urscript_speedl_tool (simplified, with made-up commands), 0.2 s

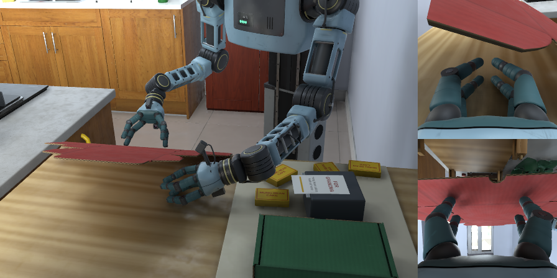R -217 605 1252, -13 47 -87, 99 1 -15, 107, tips 19 -61 132, 19 62 131, -19 60 131, -19 -60 131. L -112 581 923, -93 35 9, 13 9 99, 12, tips 19 14 131, 19 -14 131, -19 -14 131, -19 15 131. Base. Camera 616, -2 44 90, 100 3 0

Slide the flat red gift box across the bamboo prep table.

right: speedl(in_tool([-0.030, -0.001, -0.019, 0.00, 0.00, 0.00]), a=5)
right: rq_move(13)
right: set_thumb([0.000, 0.000, 0.000])
right: set_index([0.000, 0.000, 0.000])
right: set_middle([0.000, 0.000, 0.000])
right: set_ring([0.000, 0.000, 0.000])
left: speedl(in_tool([0.001, 0.001, 0.022, 0.00, 0.04, 0.00]), a=5)
left: rq_move(226)
left: set_thumb([0.000, 0.000, 0.000])
left: set_index([0.000, 0.000, 0.000])
left: set_middle([0.000, 0.000, 0.000])
left: set_ring([0.000, 0.000, 0.000])
set_base([0.000, 0.000, 0.00])
